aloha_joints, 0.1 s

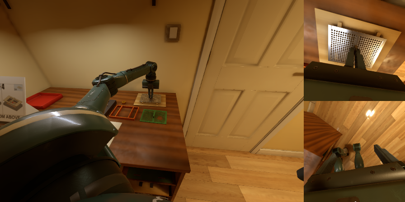R joints 111 45 -89 114 -70 98 -109, 384 -162 167, 0 0 -100, 0 -100 0, 110. L joints 82 58 -75 57 82 -94 38, 529 510 34, 0 1 -100, 64 -77 -1, 6. Torso joints 248. Base. Head 45 34. Camera 92 63 415, 59 58 -56, 71 -71 0
[1.429, 1.006, -1.315, 0.998, 1.423, -1.647, 0.669, 0.05, 1.935, 0.791, -1.556, 1.993, -1.223, 1.711, -1.911, 1.00, 0.248, 0.000, 0.000, 0.000, 0.784, 0.595]

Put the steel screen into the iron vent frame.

[1.433, 1.006, -1.315, 0.998, 1.422, -1.653, 0.670, 0.00, 1.935, 0.791, -1.556, 1.994, -1.223, 1.711, -1.911, 1.00, 0.248, 0.000, 0.000, 0.000, 0.784, 0.595]
